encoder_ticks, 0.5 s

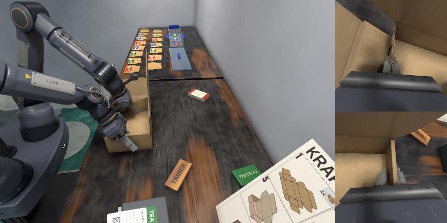R joints -35 32 -11 107 -62 43 65, 519 -111 811, 52 -23 -82, -1 -96 26, 25. L joints -37 33 -21 103 -36 36 56, 522 111 798, 41 10 -91, 21 -98 -1, 2. Torso joints 332. Base. Camera 598 -566 1307, 8 78 -61, 99 -12 -2
1650,2412,1925,3262,1339,2537,2789,25,1627,2422,1811,3217,1638,2460,2687,2,332,0,0,2048

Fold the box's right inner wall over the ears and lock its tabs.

1631,2438,1897,3281,1284,2519,2854,27,1627,2428,1805,3225,1632,2442,2695,0,330,0,0,2048
